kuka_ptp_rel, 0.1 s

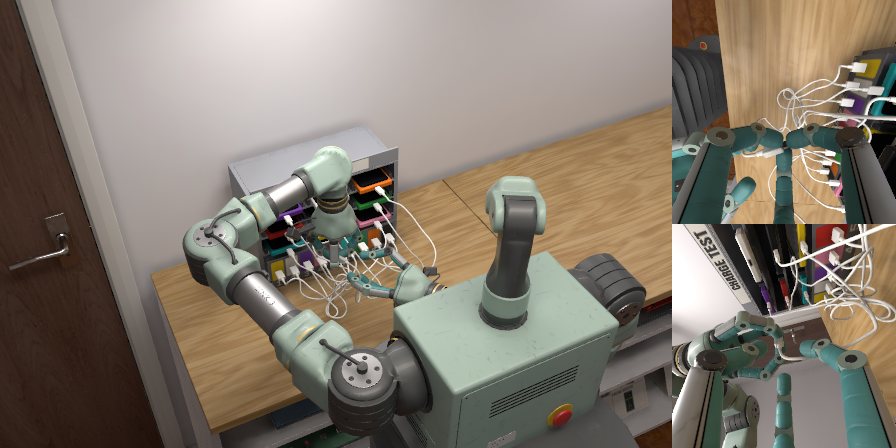R joints 3 10 -37 140 12 -55 -109, 434 28 179, 82 57 -1, -41 57 -71, 43, tips 0 -30 147, 25 15 147, -26 15 147. L joints 94 21 -86 98 133 -116 -30, 487 61 177, -1 0 -100, 82 57 0, 6, tips 0 11 131, 9 -4 131, -11 -6 132. Torso joints 392. Base. Camera -544 495 1253, 69 -30 -66, -42 -91 -3

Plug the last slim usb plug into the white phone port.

R: PTP_REL {A1 -0.18, A2 -0.64, A3 -0.01, A4 0.10, A5 -0.48, A6 -0.54, A7 0.10}
R: GRIP(38.2)
R: SET_thumb({thumb_x 0.0, thumb_y 5.0, thumb_z 0.0})
R: SET_index({index_x -4.3, index_y -2.2, index_z -0.1})
R: SET_middle({middle_x 4.3, middle_y -3.3, middle_z -0.1})
L: GRIP(0.0)
